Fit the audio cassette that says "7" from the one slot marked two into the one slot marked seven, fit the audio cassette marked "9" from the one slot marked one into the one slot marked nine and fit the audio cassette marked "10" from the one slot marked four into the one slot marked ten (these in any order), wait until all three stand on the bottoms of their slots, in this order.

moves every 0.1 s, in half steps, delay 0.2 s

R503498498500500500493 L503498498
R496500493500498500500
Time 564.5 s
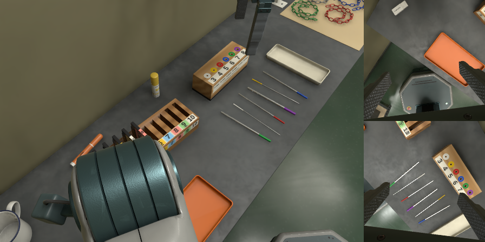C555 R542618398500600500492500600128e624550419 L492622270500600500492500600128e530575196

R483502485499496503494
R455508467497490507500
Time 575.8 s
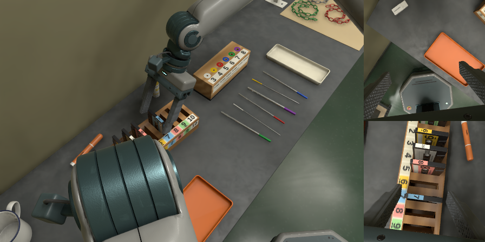C555 R483663364470591470430500572084e577569415 L492622270501600500492500600128e530574196

R407480405
R404498400
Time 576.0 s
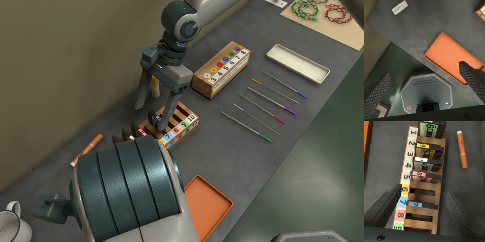C555 R478656359470591470430500572084e570565409 L493622270500600500492500600128e530574196

R405506402
R412508409
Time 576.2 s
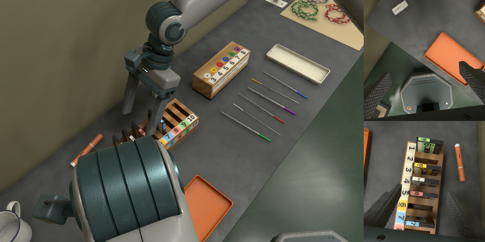C555 R470655351471591471430500572084e561563401 L492622270501600500492500600128e530574196

R425508422
R444508439
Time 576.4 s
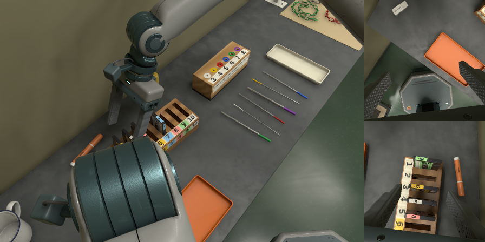C555 R462656343471591471430501572084e552563394 L492622270501600500492500600128e530574196

R461504458
R478502474
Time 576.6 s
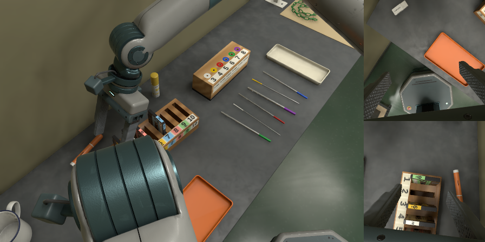C555 R457657338471591471430501571084e549563391 L492622270500600500492500600128e530574196

R490498488
hold
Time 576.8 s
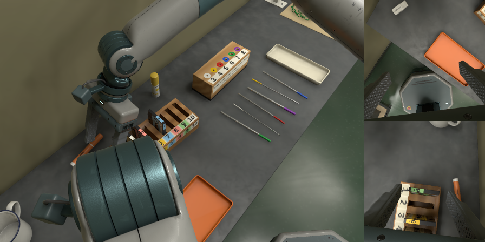C555 R452657333471591471430501571084e544564386 L492622270500600500492500600128e530574196

hold
hold
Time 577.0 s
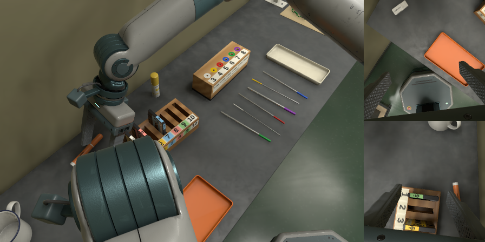C555 R451658332471591471430500572084e544565385 L492622270500600500492500600128e530574196

R503508498
R502518496
R501538497500498500500
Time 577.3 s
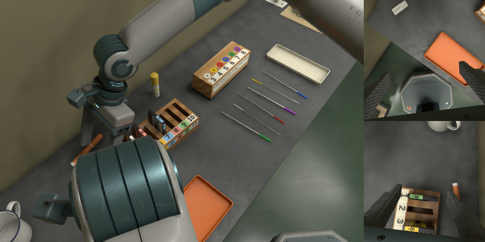C555 R451658332470591471430500572084e544565385 L492622270500600500492500600128e530574196

R499550496
R501554497
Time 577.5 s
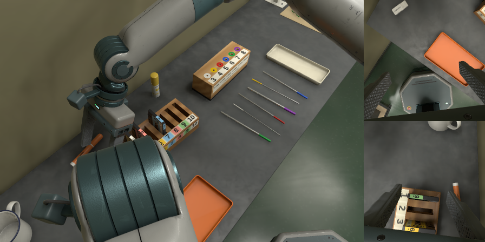C555 R451660332471591471430500572084e543566385 L492622270500600500492500600128e530574196

R502548499501500502500
R502534499
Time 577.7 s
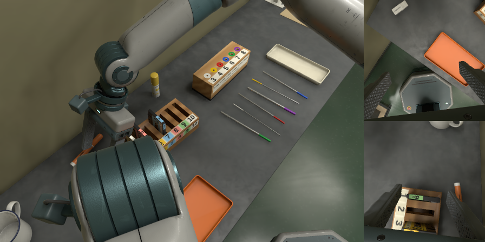C555 R451664332471591471430500571084e542569385 L492622270500600500492500600128e530574196

R503522498e487510487
R503512498
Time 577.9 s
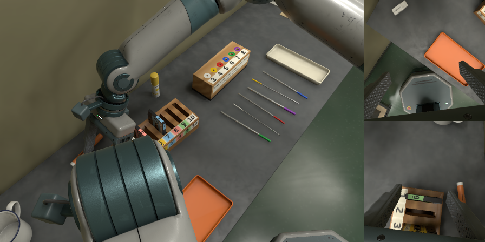C555 R451669332471591471430500571084e541571384 L492622270501600500492500600128e530574196

hold
hold
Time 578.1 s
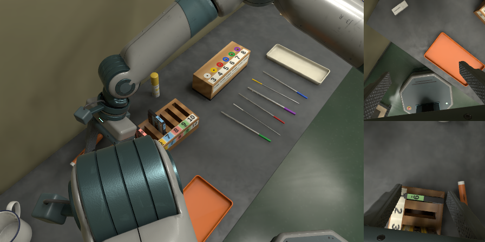C555 R451671332470591471430500571084e541570383 L492622270500600500492500600128e530574196

hold
R502496499500500500468
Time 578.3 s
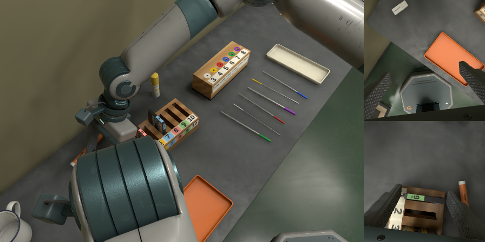C555 R451671332470591471430500571084e541570383 L492622270501600500492500600128e530574196

hold
hold
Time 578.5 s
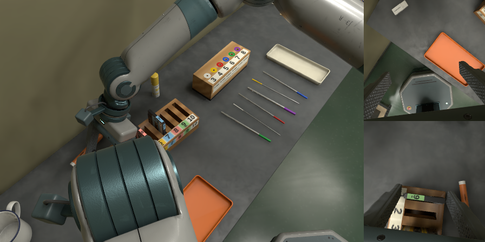C555 R451671332470591471430500571082e541570383 L492622270501600500492500600128e530574196

hold
hold
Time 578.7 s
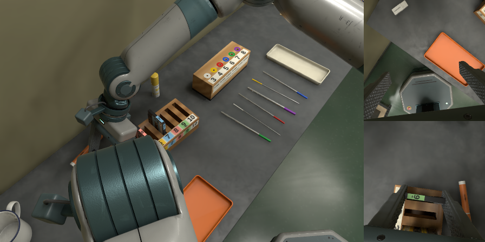C555 R451671332470591471430500571063e540571383 L492622270501600500492500600128e530574196

hold
R503482498
R503466498
R503442498
